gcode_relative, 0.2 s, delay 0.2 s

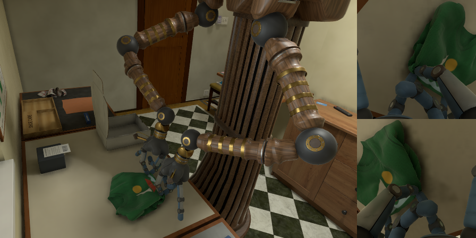R 481 124 807, 29 15 -95, -94 -13 -31, 0, tips 0 -7 177, 146 0 157, -1 13 179, 26 0 113. L 461 269 808, 32 -7 -94, 94 13 31, 0, tips 0 7 177, 146 0 157, 0 -13 179, 26 0 113. Base. Camera 759 968 1568, -38 -80 -47, -92 38 9

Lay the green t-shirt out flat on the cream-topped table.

T1 G91 G1 X-0.3 Y0.2 Z-0.3 A0.0 B0.0 C0.0 S0.0
T2 G91 G1 X-0.5 Y0.0 Z-0.2 A0.0 B0.0 C0.0 S0.0
